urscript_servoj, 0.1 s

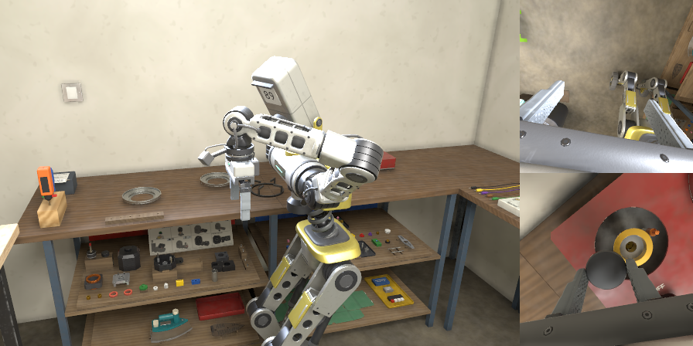R joints 91 137 -79 49 -102 89 24, -179 -759 129, -6 -16 -99, -93 38 0, 52. L joints 0 125 27 104 132 -103 27, 321 346 345, 0 0 -100, 0 -100 0, 110. Torso joints 363. Base. Camera 518 1286 789, -24 -90 -35, -97 25 1
servoj([1.5875, 2.3896, -1.3853, 0.8582, -1.7768, 1.5547, 0.4111]) # right
rq_move(133) # right
servoj([0.0012, 2.1834, 0.4731, 1.8103, 2.2975, -1.7989, 0.4796]) # left
rq_move(0) # left
set_torso([0.363])
set_base([0.000, 0.000, 0.0000])

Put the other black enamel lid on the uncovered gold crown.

servoj([1.5832, 2.3840, -1.3880, 0.7254, -1.7723, 1.5249, 0.2868]) # right
rq_move(156) # right
servoj([0.0004, 2.1820, 0.4719, 1.8120, 2.2961, -1.7974, 0.4800]) # left
